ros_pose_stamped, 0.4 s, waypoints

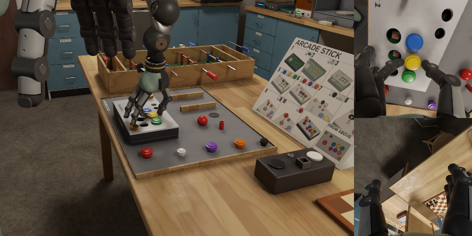R 493 -265 417, 0 0 -100, 0 100 0, 126, tips 0 -75 145, 23 74 147, 0 74 147, -23 74 147. L 374 343 76, -8 9 -99, 70 71 0, 32, tips 0 25 145, 23 -78 145, 0 -25 147, -23 -77 145. Base. Camera 655 -545 507, -20 88 -44, 97 23 2
right_pose: {position: {x: 0.4928, y: -0.2654, z: 0.4171}, orientation: {x: 0.000, y: -1.000, z: 0.000, w: 0.001}}
right_gripper: {position: 0.1261}
right_thumb: {thumb_x: 0.0000, thumb_y: -0.0753, thumb_z: 0.1451}
right_index: {index_x: 0.0230, index_y: 0.0736, index_z: 0.1467}
right_middle: {middle_x: 0.0000, middle_y: 0.0736, middle_z: 0.1467}
right_ring: {ring_x: -0.0230, ring_y: 0.0736, ring_z: 0.1467}
left_pose: {position: {x: 0.3740, y: 0.3433, z: 0.0757}, orientation: {x: -0.380, y: -0.923, z: -0.025, w: 0.056}}
left_gripper: {position: 0.0323}
left_thumb: {thumb_x: 0.0000, thumb_y: 0.0251, thumb_z: 0.1449}
left_index: {index_x: 0.0230, index_y: -0.0780, index_z: 0.1447}
left_middle: {middle_x: 0.0000, middle_y: -0.0249, middle_z: 0.1465}
left_ring: {ring_x: -0.0230, ring_y: -0.0775, ring_z: 0.1452}
base: {forward: 0.0000, left: 0.0000, turn_left: 0.000}

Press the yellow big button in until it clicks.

right_pose: {position: {x: 0.4927, y: -0.2653, z: 0.4173}, orientation: {x: 0.000, y: -1.000, z: 0.000, w: 0.000}}
left_pose: {position: {x: 0.3699, y: 0.3398, z: 0.0912}, orientation: {x: -0.381, y: -0.923, z: -0.015, w: 0.060}}
left_gripper: {position: 0.0381}
left_thumb: {thumb_x: 0.0000, thumb_y: 0.0291, thumb_z: 0.1449}
left_index: {index_x: 0.0230, index_y: -0.0952, index_z: 0.1356}
left_middle: {middle_x: 0.0000, middle_y: -0.0273, middle_z: 0.1465}
left_ring: {ring_x: -0.0230, ring_y: -0.0947, ring_z: 0.1361}
base: {forward: 0.0001, left: -0.0001, turn_left: 0.000}
